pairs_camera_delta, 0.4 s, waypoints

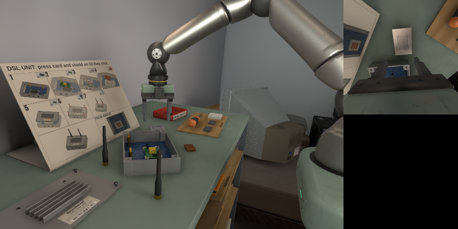R -54 11 832, -4 96 27, 98 -2 21, 74. Base. Camera 322, 4 -96 -28

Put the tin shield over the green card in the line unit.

position x=+1 y=+8 z=+48 rotation rx=+0.2 ry=-0.1 rz=+0.3 | base forward=+0 left=-1 turn_left=+0.0
